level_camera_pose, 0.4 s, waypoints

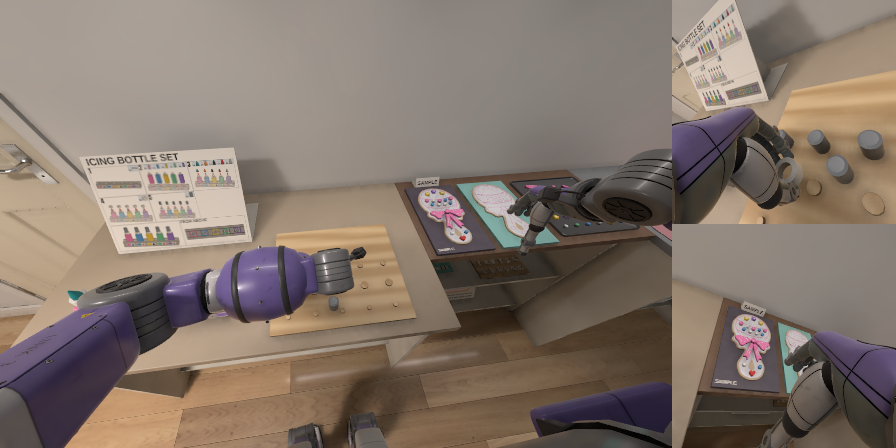R 394 368 312, 0 100 0, 34 0 94, 96, tips 15 -12 123, 21 106 124, 4 106 125, -13 107 122. L -73 536 275, 0 100 0, 74 0 -68, 26, tips 15 -26 124, 24 -67 125, 6 -68 126, -10 -40 60. Base. Camera 1429, 0 75 66, 100 0 0
R599592328500600500534500594096t500500500i500500500m500500500r500500500 L482634319500600500574500432026t500500500i500500500m500500500r500500500 B500500500

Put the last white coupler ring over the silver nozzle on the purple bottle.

R598592328 L463617317500600500594500465012t502482495i499509498m500510497r500498496
